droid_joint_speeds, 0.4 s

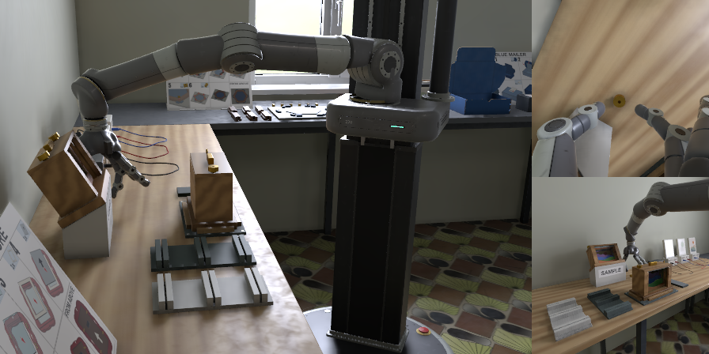R joints 38 80 -55 52 34 84 97, 423 -631 56, -2 1 -100, -92 40 2, 50, tips 0 -38 176, 30 125 157, 0 35 178, -30 121 160. Torso joints 778. Base. Camera 1735 383 596, -88 -36 -29, -39 92 2

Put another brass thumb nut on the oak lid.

[0.03, 0.11, 0.03, -0.08, 0.05, -0.07, 0.05, 0.77, 0.000, 0.016, 0.000, 0.000, 0.000, 0.000, 0.000, -0.018, 0.000, 0.000, 0.000, 0.000, 0.000, 0.000, 0.000, 0.000]
